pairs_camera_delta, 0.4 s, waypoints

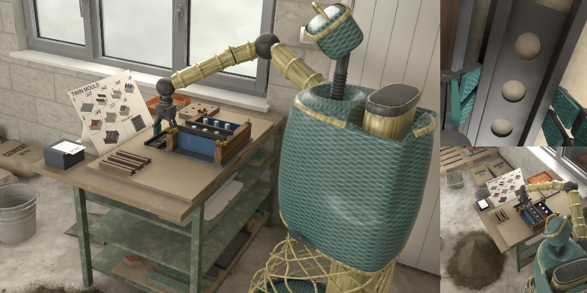R -252 -57 2089, -5 90 43, -89 -24 39, 80. Base. Camera 1654, 5 -90 -43

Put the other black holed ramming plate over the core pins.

position x=+6 y=-72 z=-35 rotation rx=+0.2 ry=+0.5 rz=+0.1 grip=-10 | base forward=+0 left=+0 turn_left=+0.0
